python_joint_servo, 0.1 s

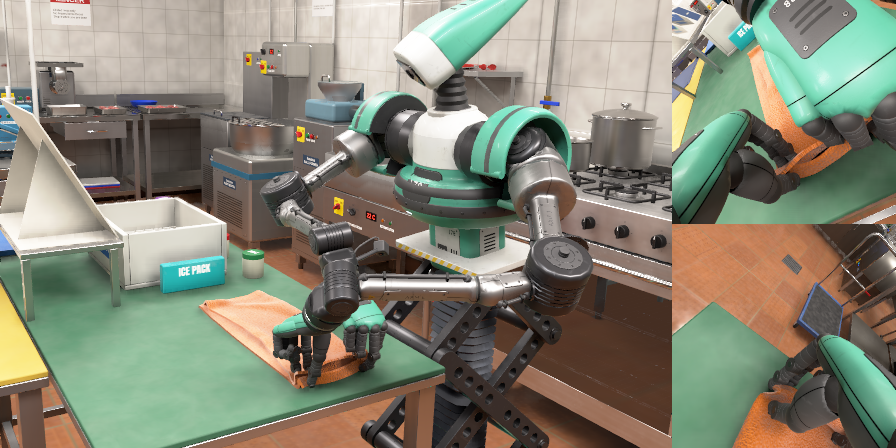R joints 69 6 -83 88 70 -59 -14, 376 188 18, 0 -5 -100, -2 100 -5, 10, tips 14 27 125, 25 51 126, 7 53 127, -10 40 66, -22 39 59. L joints 51 50 -49 88 99 -73 -67, 491 184 19, 0 -6 -100, -1 100 -6, 9, tips 15 -31 126, 24 -54 126, 7 -55 126, -10 -40 66, -21 -39 59. Torso joints 236. Base. Camera 1044 1118 548, -53 -82 -24, -84 54 3
right.servo_j([1.211, 0.107, -1.448, 1.534, 1.215, -1.034, -0.244])
right.gripper.move(0.010)
right.move_thumb(0.014, 0.027, 0.125)
right.move_index(0.025, 0.051, 0.126)
right.move_middle(0.007, 0.053, 0.127)
right.move_ring(-0.010, 0.040, 0.066)
right.move_little(-0.022, 0.039, 0.059)
left.servo_j([0.886, 0.870, -0.857, 1.540, 1.721, -1.269, -1.173])
left.gripper.move(0.009)
left.move_thumb(0.015, -0.031, 0.126)
left.move_index(0.024, -0.054, 0.126)
left.move_middle(0.007, -0.055, 0.126)
left.move_ring(-0.010, -0.040, 0.066)
left.move_little(-0.021, -0.039, 0.059)
torso.move(0.236)
base.move(0.000, 0.000, 0.000)

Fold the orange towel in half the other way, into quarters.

right.servo_j([1.206, 0.110, -1.450, 1.528, 1.217, -1.029, -0.252])
right.gripper.move(0.000)
right.move_thumb(0.015, 0.039, 0.122)
right.move_index(0.023, 0.045, 0.124)
right.move_middle(0.006, 0.048, 0.123)
right.move_little(-0.021, 0.039, 0.059)
left.servo_j([0.885, 0.867, -0.862, 1.532, 1.714, -1.270, -1.176])
left.gripper.move(0.000)
left.move_thumb(0.019, -0.066, 0.111)
left.move_index(0.019, -0.036, 0.119)
left.move_middle(0.005, -0.042, 0.118)
left.move_ring(-0.010, -0.040, 0.063)
left.move_little(-0.021, -0.039, 0.057)
